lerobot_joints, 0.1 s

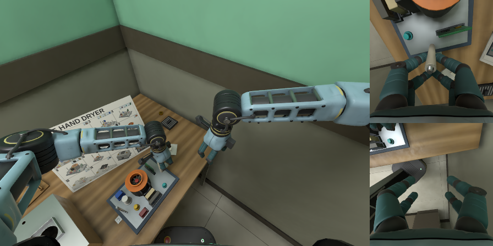R joints 100 38 -109 119 -89 75 -55, 384 -100 1070, 0 0 -100, 70 -71 0, 58, tips 18 -38 130, 19 37 131, -19 37 131, -19 -37 131. L joints 65 34 -96 99 -113 73 108, 410 100 914, -2 -2 -100, 78 62 -3, 9, tips 18 13 131, 19 -13 131, -19 -4 128, -19 7 129. Torso joints 848. Base. Camera 131 0 1543, 63 0 -78, 1 -100 0
{"right_j1.pos": 100.1, "right_j2.pos": 38.1, "right_j3.pos": -108.7, "right_j4.pos": 119.4, "right_j5.pos": -89.3, "right_j6.pos": 75.5, "right_j7.pos": -54.8, "right_grip.pos": 52, "right_thumb_x.pos": 18.2, "right_thumb_y.pos": -37.6, "right_thumb_z.pos": 130.5, "right_index_x.pos": 18.6, "right_index_y.pos": 36.9, "right_index_z.pos": 130.7, "right_middle_x.pos": -18.6, "right_middle_y.pos": 37.1, "right_middle_z.pos": 130.6, "right_ring_x.pos": -18.6, "right_ring_y.pos": -37.2, "right_ring_z.pos": 130.7, "left_j1.pos": 64.8, "left_j2.pos": 34.2, "left_j3.pos": -96.2, "left_j4.pos": 99.3, "left_j5.pos": -113.0, "left_j6.pos": 73.3, "left_j7.pos": 107.9, "left_grip.pos": 8, "left_thumb_x.pos": 18.1, "left_thumb_y.pos": 12.5, "left_thumb_z.pos": 130.6, "left_index_x.pos": 18.6, "left_index_y.pos": -12.7, "left_index_z.pos": 130.6, "left_middle_x.pos": -18.6, "left_middle_y.pos": -3.7, "left_middle_z.pos": 128.4, "left_ring_x.pos": -18.6, "left_ring_y.pos": 7.3, "left_ring_z.pos": 128.7, "t1.pos": 848.0, "forward.pos": 0.0, "left.pos": 0.0, "turn_left.pos": 0.0}

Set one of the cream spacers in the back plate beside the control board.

{"right_j1.pos": 100.1, "right_j2.pos": 38.1, "right_j3.pos": -108.7, "right_j4.pos": 119.4, "right_j5.pos": -89.2, "right_j6.pos": 75.5, "right_j7.pos": -54.8, "right_grip.pos": 53, "right_thumb_x.pos": 18.2, "right_thumb_y.pos": -37.6, "right_thumb_z.pos": 130.4, "right_index_x.pos": 18.6, "right_index_y.pos": 37.7, "right_index_z.pos": 130.6, "right_middle_x.pos": -18.6, "right_middle_y.pos": 38.0, "right_middle_z.pos": 130.6, "right_ring_x.pos": -18.6, "right_ring_y.pos": -38.2, "right_ring_z.pos": 130.8, "left_j1.pos": 64.1, "left_j2.pos": 34.0, "left_j3.pos": -96.5, "left_j4.pos": 98.4, "left_j5.pos": -113.7, "left_j6.pos": 72.4, "left_j7.pos": 107.6, "left_grip.pos": 0, "left_thumb_x.pos": 18.2, "left_thumb_y.pos": 0.9, "left_thumb_z.pos": 126.1, "left_index_x.pos": 18.6, "left_index_y.pos": 7.7, "left_index_z.pos": 120.7, "left_middle_x.pos": -18.6, "left_middle_y.pos": 8.3, "left_middle_z.pos": 121.5, "left_ring_x.pos": -18.6, "left_ring_y.pos": -4.8, "left_ring_z.pos": 122.2, "t1.pos": 848.0, "forward.pos": -0.1, "left.pos": 0.0, "turn_left.pos": 0.0}
